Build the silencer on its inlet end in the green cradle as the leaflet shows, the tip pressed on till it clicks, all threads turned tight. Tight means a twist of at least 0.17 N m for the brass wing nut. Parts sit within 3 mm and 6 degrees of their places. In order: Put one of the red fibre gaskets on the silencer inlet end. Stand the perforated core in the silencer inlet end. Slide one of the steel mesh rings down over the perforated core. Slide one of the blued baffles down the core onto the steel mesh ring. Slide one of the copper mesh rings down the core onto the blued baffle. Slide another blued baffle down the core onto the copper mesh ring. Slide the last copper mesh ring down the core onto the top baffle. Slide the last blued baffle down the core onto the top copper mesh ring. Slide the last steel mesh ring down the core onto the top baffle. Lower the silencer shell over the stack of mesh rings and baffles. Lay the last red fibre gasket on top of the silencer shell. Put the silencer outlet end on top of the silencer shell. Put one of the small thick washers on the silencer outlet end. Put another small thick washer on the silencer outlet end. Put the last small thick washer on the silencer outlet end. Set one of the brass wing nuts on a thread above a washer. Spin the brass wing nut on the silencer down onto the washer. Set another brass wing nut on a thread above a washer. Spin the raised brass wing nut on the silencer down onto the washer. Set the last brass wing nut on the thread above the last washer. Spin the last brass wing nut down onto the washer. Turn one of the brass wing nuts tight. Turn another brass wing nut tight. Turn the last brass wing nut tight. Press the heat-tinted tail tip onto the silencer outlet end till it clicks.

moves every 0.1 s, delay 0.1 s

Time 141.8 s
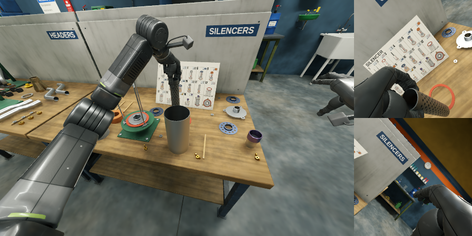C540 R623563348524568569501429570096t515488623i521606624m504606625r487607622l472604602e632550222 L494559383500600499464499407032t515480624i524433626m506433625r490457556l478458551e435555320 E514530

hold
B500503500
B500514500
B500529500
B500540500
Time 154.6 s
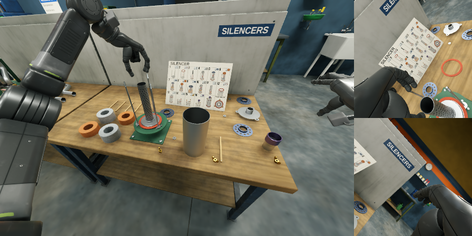C540 R624563348524568569501429570096t515488623i521606624m504606625r487607622l472604602e632550222 L459543382500600501431500428051t515486624i524421626m506421625r490460566l479461559e409541312 E514530

Lt500501501i500497500
Lt500513501i500484498m500491500r500500506l500500501
Lt499529497i499469493m499479498r498492527l501500515
Lt499540487i497461486m498462490r496455547l497479541
Lt499534484i497467484m498464487r492421534l492437538
Lt499521486i498480488r497425511l490417507
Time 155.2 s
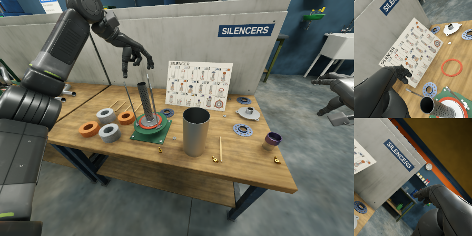C540 R624563348524568569501429570096t515488623i521606624m504606625r487607622l472604602e632550222 L459543382500600501431500428096t515522618i522384616m505390620r484436609l477453592e409541312 E514530

Lt501509492m499486491r502458493l493441486
Lt501504496r504483492l500477484
Lr503491494l501494494
Lt500493506i500507506m500507507r502503504l502505505
Lt500488509i500513510m500512510r501510509
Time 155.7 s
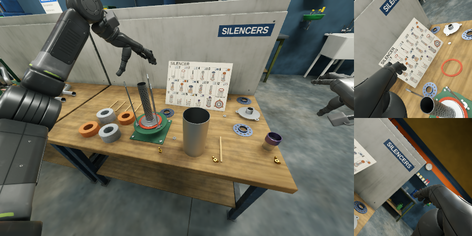C540 R624563348524568569501429570096t515488623i521606624m504606625r487607622l472604602e632550222 L459543382500600501431500428096t515535608i521371609m504372610r487372607l471381591e409541312 E514530

Lt500488509i500514511m500513510r500511509
Lt500491506i500507505m500506504r500505504l500504503
Li500506503m500506503r500505504
Lt500497502i500504502l500501501
Lt500501500m500501500
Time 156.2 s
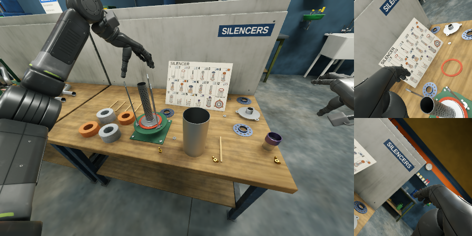C540 R624563348524568569501429570096t515488623i521606624m504606625r487607622l472604602e632550222 L459543382500600501431500428096t515521619i521386619m504386621r488385617l472391599e409541312 E514530

Lt500500499i500505502m500503501
Lt500502498i501500500m500500501r500501500
Lt500498500i500501500m500499500
Lt500490504i500504502m500501500
Lt500498501i500498499m500501500
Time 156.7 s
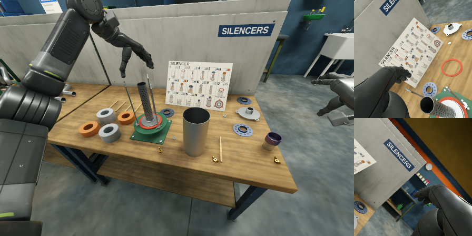C540 R624563348524568569501429570096t515488623i521606624m504606625r487607622l472604602e632550222 L459543382500600501431500428096t515518619i521390621m504386621r488386618l472389598e409541312 E514530

Lt500495502i500501500m500503501
Lt500504499i500496499m500499501
Lm500499500
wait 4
Le507507505
Le513513509
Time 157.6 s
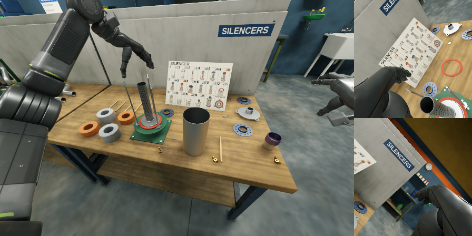C540 R624563348524568569501429570096t515488623i521606624m504606625r487607622l472604602e632550222 L458543382500600501431500428096t515519619i521387620m504387621r488386618l472389598e410542313 E514530

Le515515509
Le514512508
L500499499e515511507
Le515510507
hold
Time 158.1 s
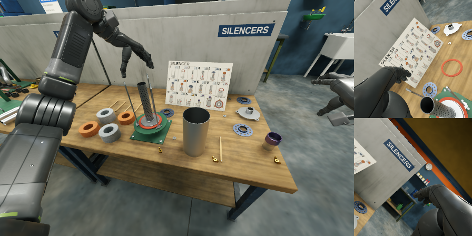C540 R624563348524568569501429570096t515488623i521606624m504606625r487607622l472604602e632550222 L459543382500600501431500428096t515519619i521387620m504387621r488386618l472389598e417549316 E514530

hold
hold
hold
hold
L493497505500498497500
